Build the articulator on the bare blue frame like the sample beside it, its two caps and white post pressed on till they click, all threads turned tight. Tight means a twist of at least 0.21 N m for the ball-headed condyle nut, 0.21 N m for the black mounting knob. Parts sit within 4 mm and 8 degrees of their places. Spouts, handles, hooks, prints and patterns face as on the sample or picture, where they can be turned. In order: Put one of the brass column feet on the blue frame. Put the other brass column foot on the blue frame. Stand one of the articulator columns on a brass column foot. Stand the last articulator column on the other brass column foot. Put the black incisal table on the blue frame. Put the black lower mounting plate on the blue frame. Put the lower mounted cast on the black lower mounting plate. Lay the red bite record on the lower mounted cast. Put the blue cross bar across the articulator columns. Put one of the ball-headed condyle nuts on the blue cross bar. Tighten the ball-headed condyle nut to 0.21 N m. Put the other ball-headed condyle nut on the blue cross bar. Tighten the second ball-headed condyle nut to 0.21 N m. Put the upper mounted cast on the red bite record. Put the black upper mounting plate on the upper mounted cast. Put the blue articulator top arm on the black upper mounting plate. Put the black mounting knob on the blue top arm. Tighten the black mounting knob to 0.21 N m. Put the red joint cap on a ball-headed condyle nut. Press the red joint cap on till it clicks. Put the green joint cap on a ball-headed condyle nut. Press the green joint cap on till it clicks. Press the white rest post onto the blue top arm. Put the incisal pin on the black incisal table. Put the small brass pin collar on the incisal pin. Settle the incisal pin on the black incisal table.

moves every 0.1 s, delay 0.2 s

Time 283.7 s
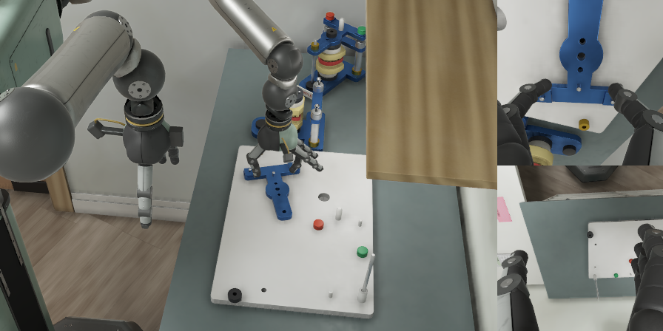C544 R461711455500600500510500600126t500425645i523574647m500574647r477574647e441620386 L517789544499600500402499482064t500542645i523398629m500460646r477399630e474684594

L499512500t500495500m500505500
L499513500499501499500t500498500r500499499
L499511500t500493499i500503503m500511498r500501500
L499508501500500500500t500498500i500499500m500501500r500499499
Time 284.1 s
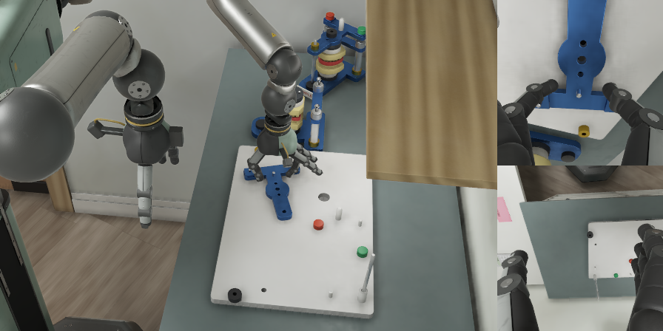C544 R461711455500600500510500600126t500425645i523574647m500574647r477574647e441620386 L517794544500600499402500483052t500536645i523398629m500467646r477399631e474687593

Lt500494499i500501501m500507499
L499500499t500501500i500499499m500496501r500497498
Lr500496496
Lr500497497
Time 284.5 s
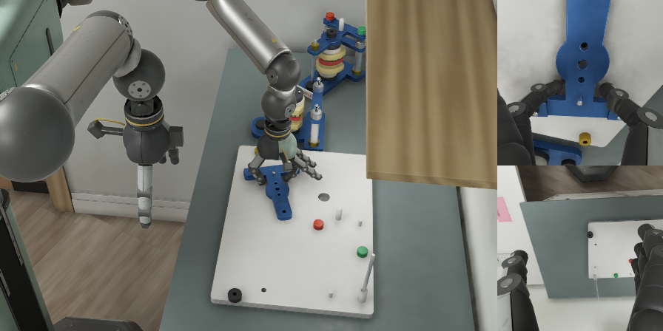C544 R461711455500600500510500600126t500425645i523574647m500574647r477574647e441620386 L517796544500600499402500483042t500532644i523399631m500472646r477400632e474689593

Lt500499500m500502500r500498498
Lt500496500m500505500
L499499500500499499500
Lt500496500m500505500
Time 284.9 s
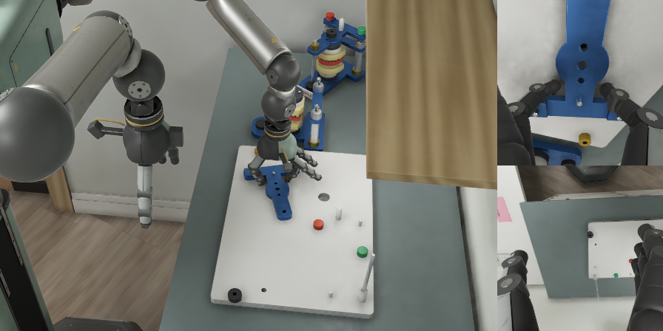C544 R461711455500600500510500600126t500425645i523574647m500574647r477574647e441620386 L517796544500600499402500483044t500532644i523399631m500471646r477397629e474689592

L499499500500501500500t500496500m500505500
Lt500496500m500505500
L499499500500500500500t500496500m500505500
Lt500499500m500499500
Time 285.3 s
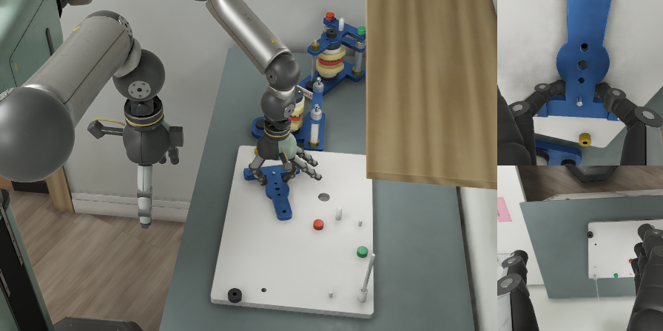C544 R461711455500600500510500600126t500425645i523574647m500574647r477574647e441620386 L517796544500600499401500483034t500528644i523399631m500476647r477397629e474689593

Lt500492498i500500499m500514495r500502502
Lt500482494i500502502m500528488r500506505
Lt500475490i500505504m500538481
Lt500475490i500506505r500506505
L498498499t500474490i500507505m500537481r500506505
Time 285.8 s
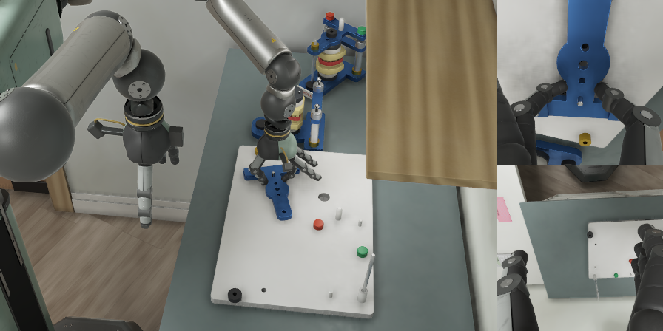C544 R461711455500600500510500600126t500425645i523574647m500574647r477574647e441620386 L517796544500600499402500482030t500526644i523402633m500478646r477401632e474689593

Li500506504r500507505
L499496500i500505503r500507505
L499490500500501500500i500505503r500507504
L500482500500503500500i500506504r500507504
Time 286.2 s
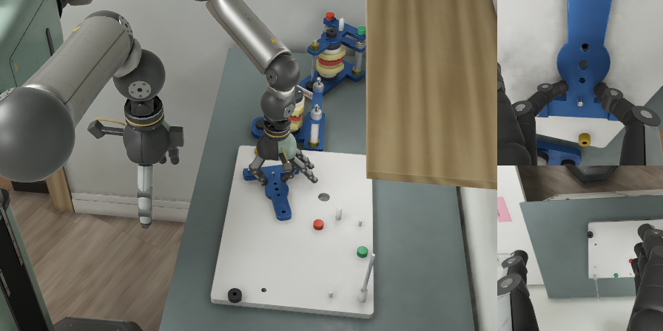C544 R461711455500600500510500600126t500425645i523574647m500574647r477574647e441620386 L517796544500600499402500482029t500526644i523410639m500479646r477408638e474689593

L500471501500508500500
L500461504500513500500i500504502r500506503
L502453509500519500500i500501500
L504449515500524500500r500504502e499467511
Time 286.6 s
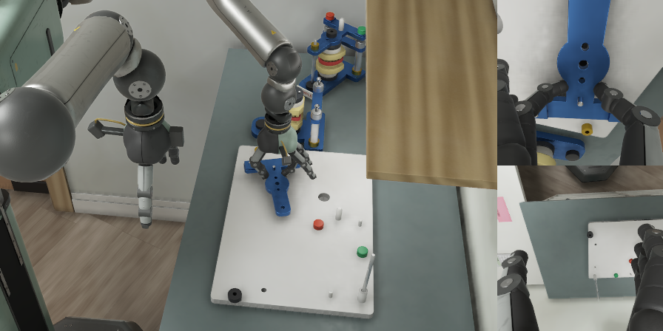C544 R461711455500600500510500600126t500425645i523574647m500574647r477574647e441620386 L517787544500600499400500491029t500526644i523415643m500479646r477415642e473683596

L508452521500529500500i500502501r500504502e499457509
Re502499501 L509459527500533501500e497457507
L511468530500534501500i500504502e495467507
L511477532500534501500e494480507
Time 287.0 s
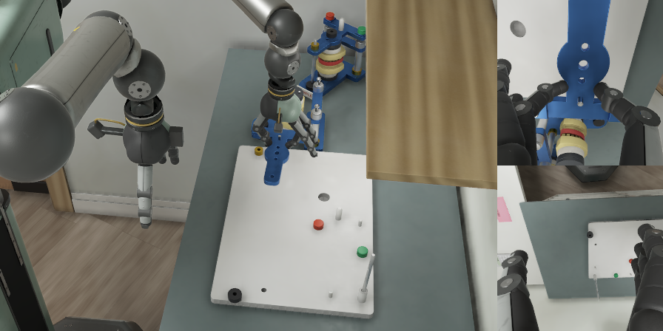C544 R461711456500600500510500600126t500425645i523574647m500574647r477574647e441619386 L520767552501600500405501530029t500526644i523417643m500479646r477421645e472665602

L511484532500534500500e495486505
L511488533500534500500
L510491533500534501500
L511491533500535501500
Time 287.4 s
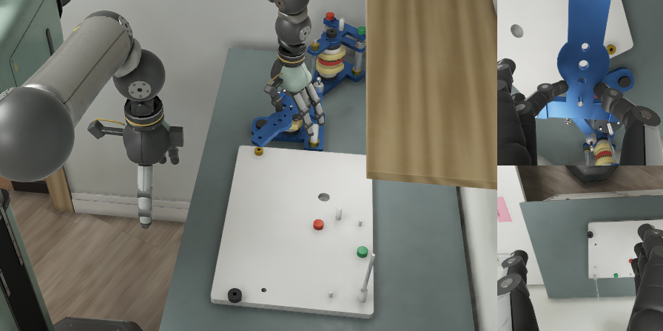C544 R461711456500600500510500600126t500425645i523574647m500574647r477574647e440620386 L526758566500600500432500573029t500526644i523420644m500479646r477422645e468658605

L512491534500535500500
L512492535500533500500
L511494534500529500500
L510496531500526500500
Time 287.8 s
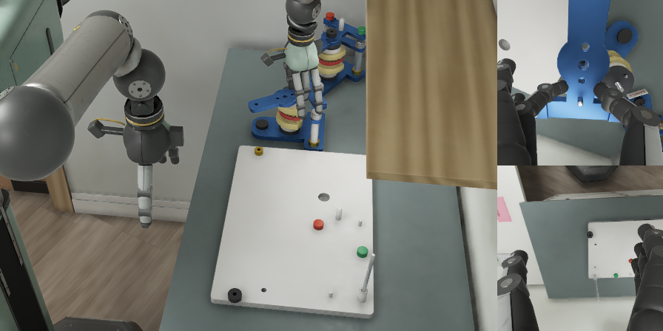C544 R461711456500600500510500600126t500425645i523574647m500574647r477574647e440620386 L531755581499600500477500597029t500526644i523420645m500479646r477422645e467656606

L507502522501518500500
L503507513501511499500
L500505505
L499500501
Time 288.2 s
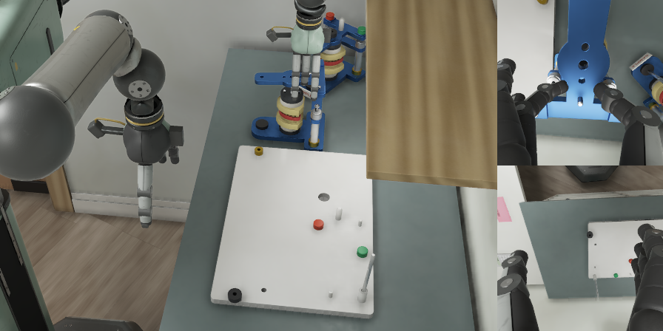C544 R461711456500600500510500600126t500425645i523574647m500574647r477574647e440620386 L536756593499600500510500600029t500526644i523420645m500479646r477422645e468656606

L499498499500500500500
hold
L498498498
hold
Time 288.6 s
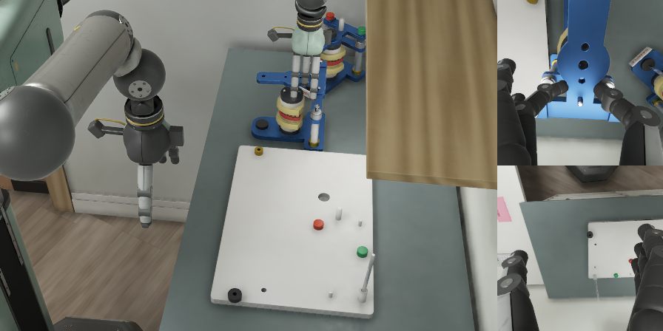C544 R461711456500600500510500600126t500425645i523574647m500574647r477574647e440620386 L536757594499600500513500599029t500526644i523420645m500479646r477422645e468656606

L499499498500500501500
L499501498501500502500
L499503498501500503500
L499502498
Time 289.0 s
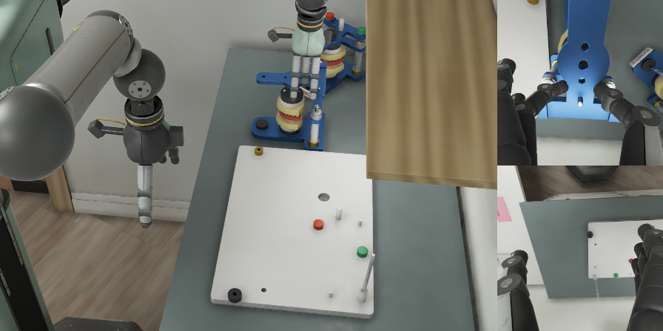C544 R461711456500600500510500600126t500425645i523574647m500574647r477574647e440620386 L536758594498600500513500599029t500526644i523420645m500479646r477422645e469657604

L499500498501500501500
hold
L498498499
hold
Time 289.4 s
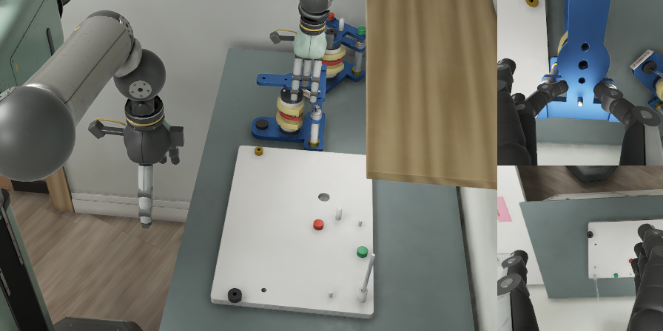C544 R461711456500600500510500600126t500425645i523574647m500574647r477574647e440620386 L537759593496600502513499599029t500526644i523420645m500479646r477422645e471658602

hold
hold
hold
L498498498
hold
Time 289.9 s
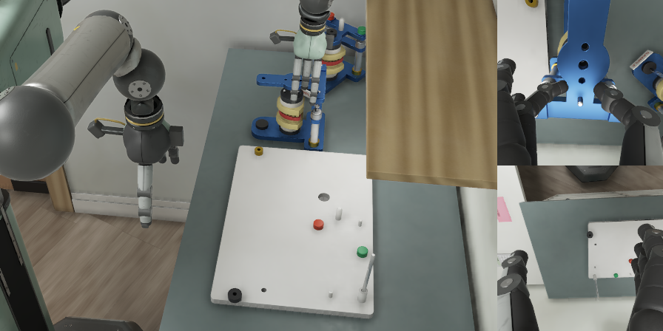C544 R461711456500600500510500600126t500425645i523574647m500574647r477574647e440620386 L536759594496600502513499599029t500526644i523420645m500479646r477422645e471658602

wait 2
L498499499
L498501499
L498502499
L499502499
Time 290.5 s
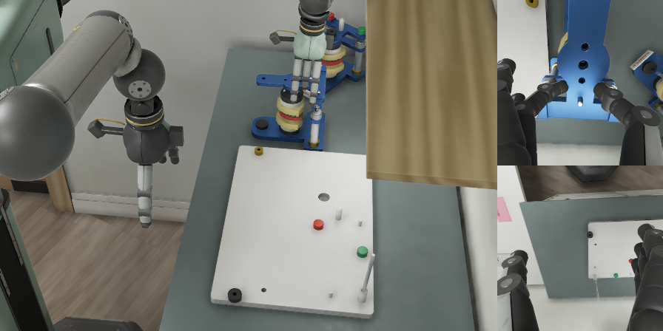C544 R461711456500600500510500600126t500425645i523574647m500574647r477574647e440620386 L536760593496600502513499599029t500526644i523420645m500479646r477422645e471658602

L499501499
L498500499
L498499499
hold
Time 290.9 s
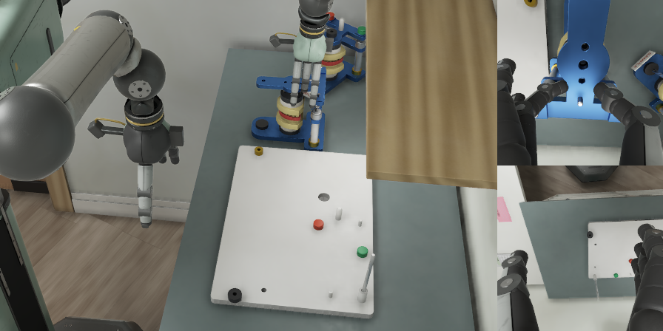C544 R461711456500600500510500600126t500425645i523574647m500574647r477574647e440620386 L536761593496600502513499599029t500526644i523420645m500479646r477422645e471659602

hold
L498504499
L498509500i500502500m500536482
L498509500
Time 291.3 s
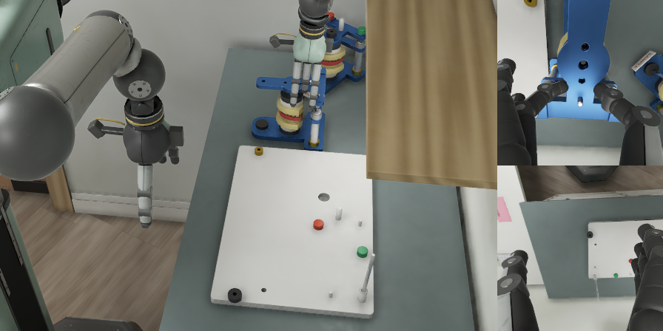C544 R461711456500600500510500600126t500425645i523574647m500574647r477574647e440620386 L536762593496600502513499599029t500526644i523420645m500479646r477422645e471659602

L499506499e503511496
L499503499
hold
hold
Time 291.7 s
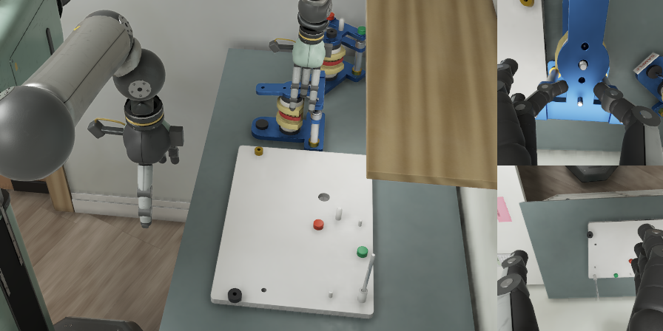C544 R461711456500600500510500600126t500425645i523574647m500574647r477574647e440620386 L536766593496600502513499599029t500525644i523422645m500479646r477422645e471663602

hold
L498499499t500481493m500529488
Lt500493498m500510497
L498498499t500501500m500500501
Lm500499500
hold
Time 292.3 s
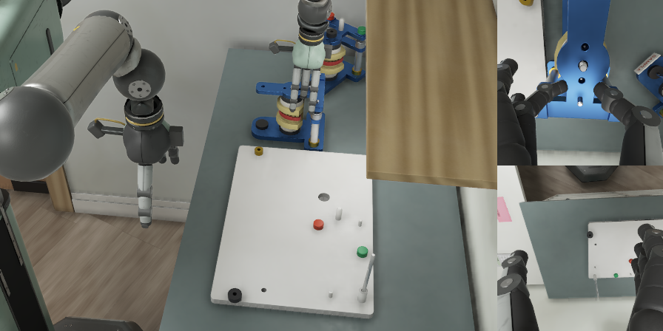C544 R461711456500600500510500600126t500425645i523574647m500574647r477574647e440620386 L536766594496600502513499599031t500526644i523422645m500478646r477422645e471663602

Lt500501500m500500499
Lt500503500i500498499m500497500r500498499
Lt500507500i500491496m500492500r500491495
Lt500507500i500484491m500492500r500486492
L499499499t500504500r500486492
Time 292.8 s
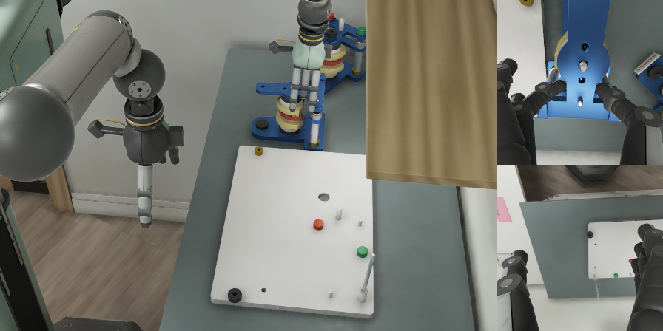C544 R461711456500600500510500600126t500425645i523574647m500574647r477574647e440620386 L536766594496600502513499599039t500530644i523420643m500473646r477419644e471663602

L499498499i500488492m500498500r500487491
L498492499i500491494r500489492
L498484498500501500500i500493495r500492493
L496476491500504500500i500495496
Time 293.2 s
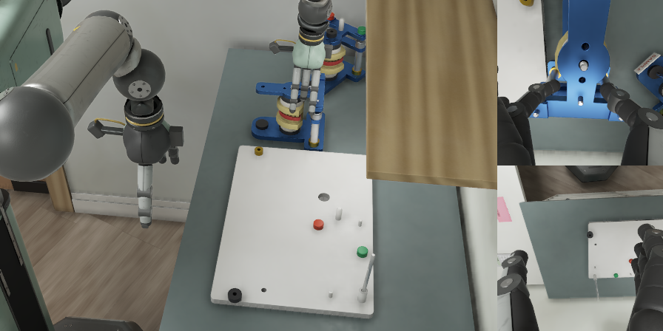C544 R461711456500600500510500600126t500425645i523574647m500574647r477574647e440620386 L536765593496600502513499599048t500534644i523403634m500468646r477403634e471662602

L493473481500507499500i500497497
L488480467499511499500
L484490456499515499500r500499499
L483501450499517498500
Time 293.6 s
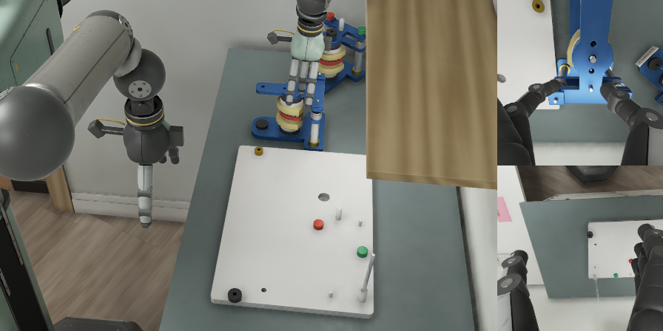C544 R461711456500600500510500600126t500425645i523574647m500574647r477574647e440620386 L533755586497600501523499597048t500534644i523398630m500468646r477398629e469656604

L484507449499518498500
L483511449499520498500e508500489
L483512449498522497500e509500487
L483512450497522498500
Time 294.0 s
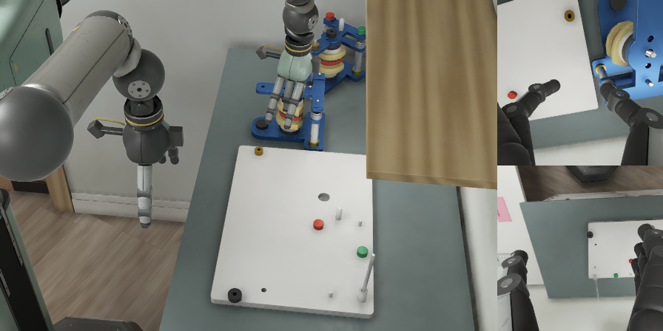C544 R461711456500600500510500600126t500425645i523574647m500574647r477574647e440620386 L526758564500600501549499587048t500534644i523398629m500468646r477398629e470656602

L482512450497523498500
L483512449497524498500
L484512450497524498500
L483512450497524498500e513504476
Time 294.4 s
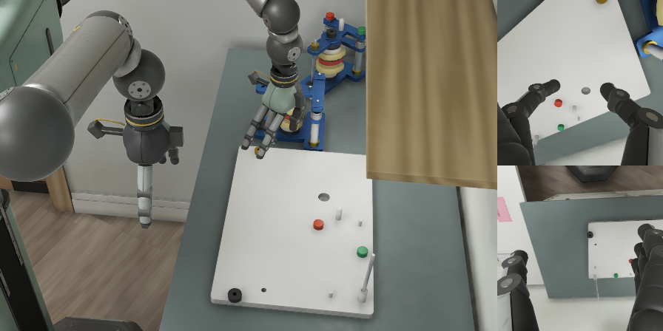C544 R461711456500600500510500600126t500425645i523574647m500574647r477574647e441620386 L519764542503600496576500565048t500534644i523398629m500468646r477398629e475658596

L484511450497524498500e513503473
L483511450496524499500e513506470
L483512450496524499500
L484512450496524499500
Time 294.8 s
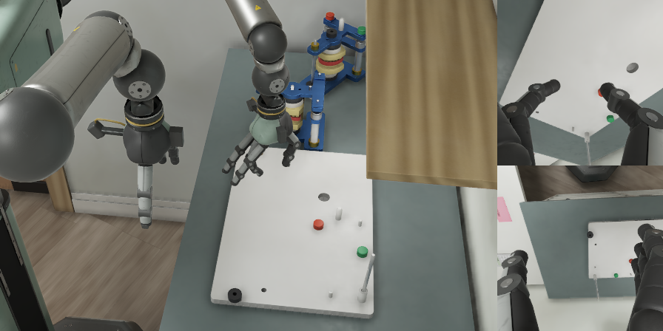C544 R461711455500600500510500600126t500425645i523574647m500574647r477574647e440620386 L512769520503600491594500533048t500534644i523398629m500468646r477398629e480660584

L484512451496523500500
L485512451497522500500
L484512451497522500500
L484511450496521500500e506508459
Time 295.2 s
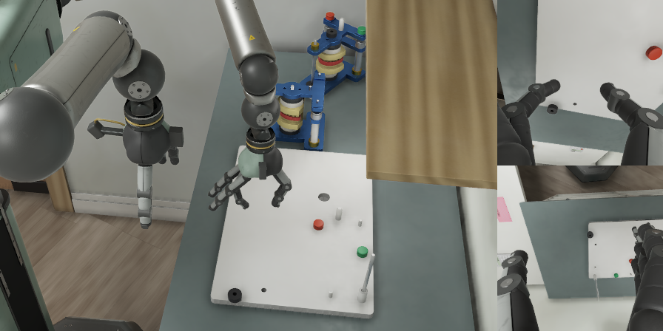C544 R461711455500600500510500600126t500425645i523574647m500574647r477574647e440620386 L505775498499599485600500499048t500534644i523398629m500468646r477398629e484664569

L484511450496520500500
L484512451497519501500
L485512453498516501500
L487512459498513500500
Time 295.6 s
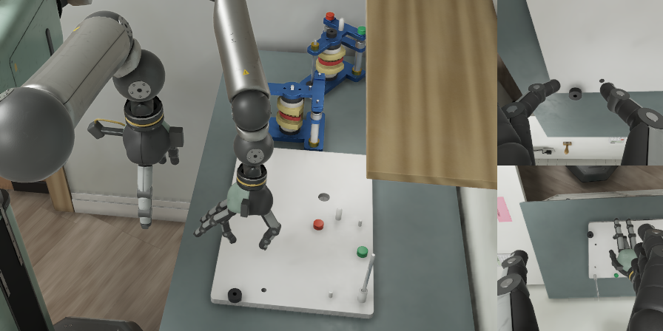C544 R461711455500600500510500600126t500425645i523574647m500574647r477574647e440620386 L498780476493598482595501468048t500534644i523398629m500468646r477398629e486668550

L488512466498511500500
L492513480499507500500
L496512490499504500500
L498507497
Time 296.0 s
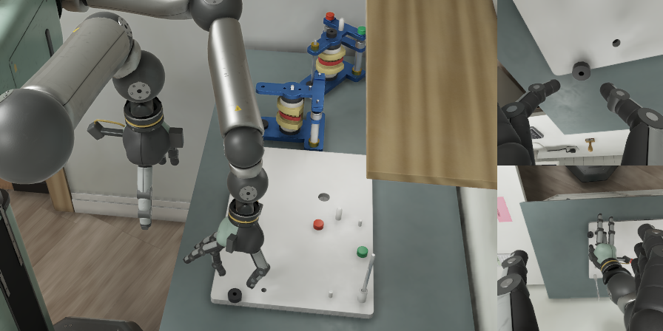C544 R461711455500600500510500600126t500425645i523574647m500574647r477574647e441620386 L493786461489598482588501453048t500534644i523398629m500468646r477398629e484674535

hold
hold
hold
hold
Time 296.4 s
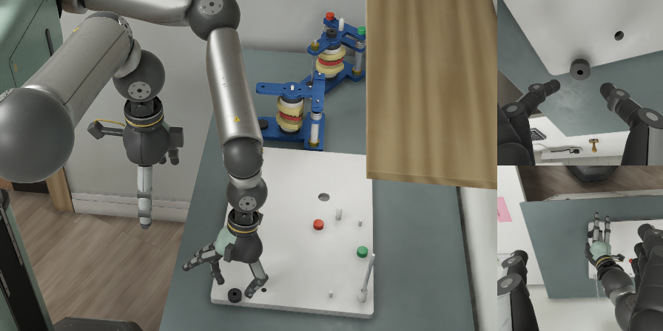C544 R461711455500600500510500600126t500425645i523574647m500574647r477574647e441620386 L493788460489598481587501452048t500534644i523398629m500468646r477398629e483676534

hold
L499499503
L500500504
hold
hold
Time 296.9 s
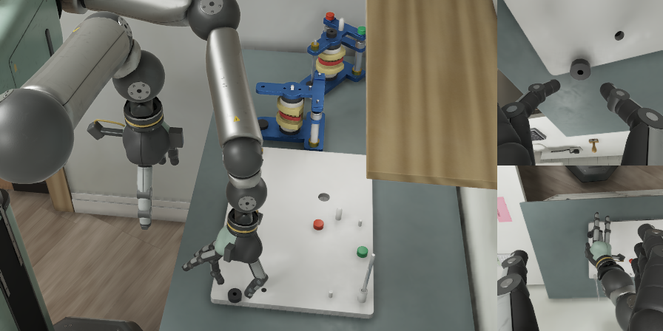C544 R461711455500600500510500600126t500425645i523574647m500574647r477574647e440620386 L493788460489598481587500452048t500534644i523398629m500468646r477398629e483675535

hold
L498504501
L498509501
L499512501500501499500
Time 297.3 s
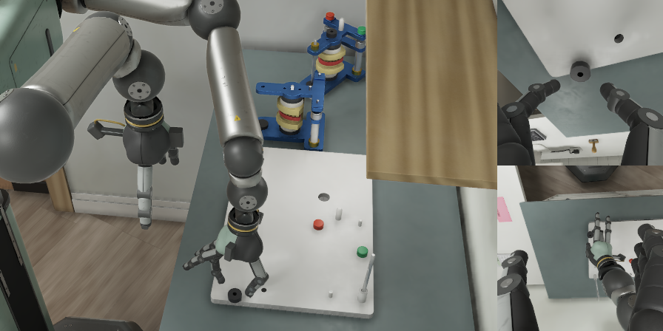C544 R461711455500600500510500600126t500425645i523574647m500574647r477574647e440620386 L493789460489598481588500452048t500534644i523398629m500468646r477398629e483676534

L499513501
L499511501
L499508501
hold
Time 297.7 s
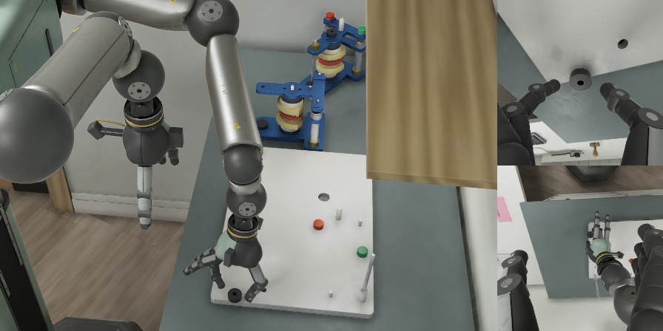C544 R461711455500600500510500600126t500425645i523574647m500574647r477574647e440620386 L493794460489598481587500451048t500534644i523398629m500468646r477398629e482680533

hold
L499499501
hold
Lt500499500m500501500
L499500502500499500500t500496500m500505500
hold
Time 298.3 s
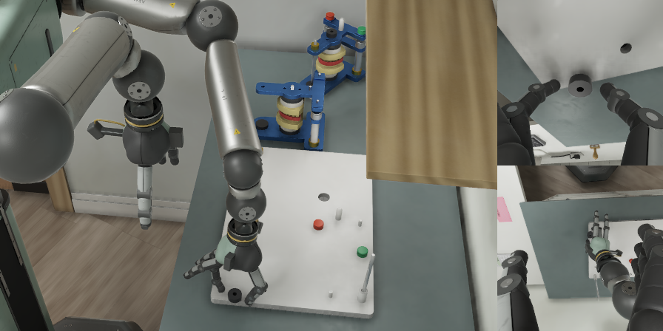C544 R461711455500600500510500600126t500425645i523574647m500574647r477574647e440620386 L493796460490598481587500451048t500534644i523398629m500468646r477398629e482681533

Lt500496500m500505500
Lt500496500m500505500
Lt500496500m500504500
Lt500496500m500504500
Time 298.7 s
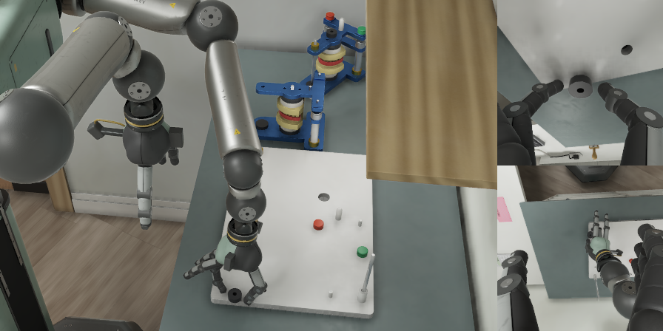C544 R461711455500600500510500600126t500425645i523574647m500574647r477574647e440620386 L493796460490598481588500452039t500530644i523398629m500473646r477398629e482681533

Lt500496500m500504500
Lt500496500m500504500
Lt500496500m500504500
Lt500496500m500504500
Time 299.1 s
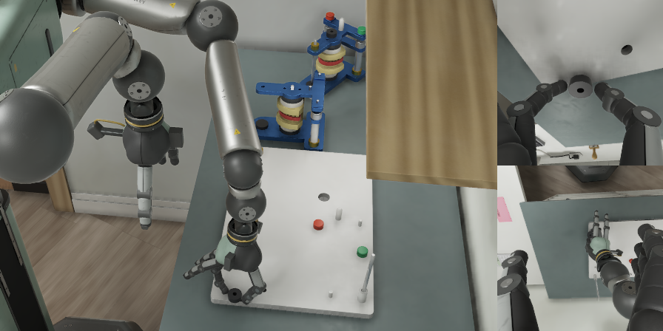C544 R461711455500600500510500600126t500425645i523574647m500574647r477574647e440620386 L493796460490598481588500452030t500526644i523398629m500478646r477398629e482681533

Lt500501500m500501500
Lt500496499i500502502m500509497r500501502
Lt500490497i500505504m500518493r500504503
Lt500484495i500506505m500523490r500506505
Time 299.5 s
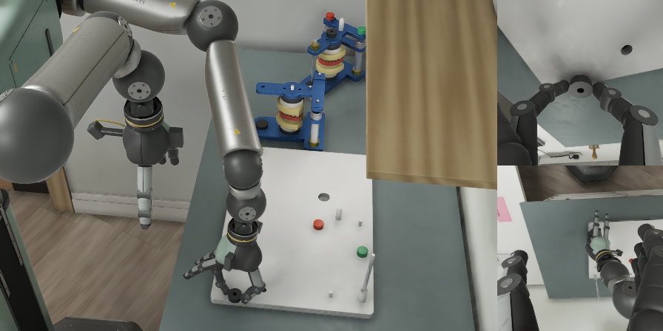C544 R461711455500600500510500600126t500425645i523574647m500574647r477574647e440620386 L493796460490598481588500452027t500524645i523398629m500480647r477398629e482681533

L499498501i500506505m500521491r500506505
L499497501t500484494i500506505m500521491r500506505
L500491503i500507505m500522491r500506505
L501486507499499500500i500507504r500507505
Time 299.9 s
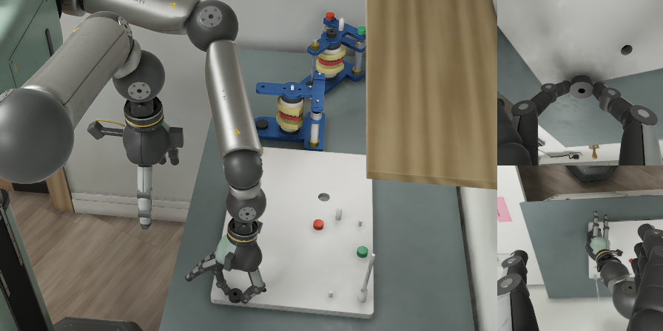C544 R461711455500600500510500600126t500425645i523574647m500574647r477574647e440620386 L493796460490598481588500452023t500523644i523404634m500483646r477403634e482681533

L504483519499497500500t500485495i500507504r500507504e506484519
L506483532500494500500i500507504r500507504e507483529
L509483544500492500500i500507504r500507504
L511484551500491500500i500507504r500507504
